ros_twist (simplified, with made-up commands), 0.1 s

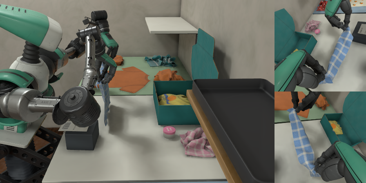R 370 28 1030, -24 -1 -97, 75 63 -20, 0, tips 16 39 123, 22 49 125, 3 47 125, -12 47 121, -28 49 110. L 367 225 1055, -24 0 -97, -77 61 19, 0, tips 13 -41 123, 22 -50 126, 6 -49 126, -13 -47 122, -28 -49 109. Base. Camera 502 -1009 1418, 2 92 -40, 100 -2 0

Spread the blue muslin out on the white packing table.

right_twist: {linear: {x: 0.040, y: 0.014, z: -0.059}, angular: {x: 0.01, y: -0.07, z: 0.01}}
right_gripper: {position: 0.000}
right_thumb: {thumb_x: 0.000, thumb_y: 0.000, thumb_z: 0.000}
right_index: {index_x: 0.000, index_y: 0.000, index_z: 0.000}
right_middle: {middle_x: 0.000, middle_y: 0.000, middle_z: 0.000}
right_ring: {ring_x: 0.000, ring_y: 0.000, ring_z: 0.000}
right_little: {little_x: 0.000, little_y: 0.000, little_z: 0.000}
left_twist: {linear: {x: 0.048, y: 0.008, z: -0.055}, angular: {x: -0.07, y: -0.10, z: -0.01}}
left_gripper: {position: 0.000}
left_thumb: {thumb_x: 0.000, thumb_y: 0.000, thumb_z: 0.000}
left_index: {index_x: 0.000, index_y: 0.000, index_z: 0.000}
left_middle: {middle_x: 0.000, middle_y: 0.000, middle_z: 0.000}
left_ring: {ring_x: 0.000, ring_y: 0.000, ring_z: 0.000}
left_little: {little_x: 0.000, little_y: 0.000, little_z: 0.000}
cmd_vel: {linear: {x: 0.000, y: 0.000}, angular: {z: 0.00}}
